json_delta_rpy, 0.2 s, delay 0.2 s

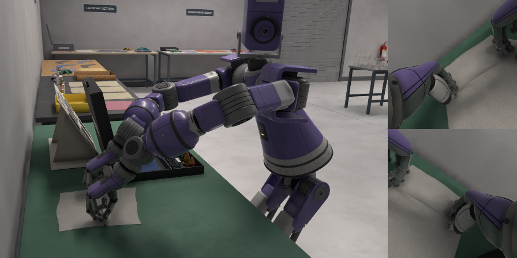R 654 31 15, 1 0 -100, 100 -7 1, 12, tips 15 34 124, 24 61 126, 6 60 125, -10 40 66. L 665 202 15, 1 0 -100, -100 7 -1, 0, tips 16 -39 122, 24 -52 125, 6 -51 123, -10 -42 57. Base. Camera 775 1207 556, -34 -90 -27, -94 34 3

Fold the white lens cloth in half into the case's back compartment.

{"right": {"grip": 0.16, "index": {"index_x": -0.9, "index_y": -4.7, "index_z": -1.0}}, "left": {"thumb": {"thumb_x": -0.1, "thumb_y": -1.0, "thumb_z": -0.5}, "middle": {"middle_x": -0.8, "middle_y": 1.5, "middle_z": -0.5}}}
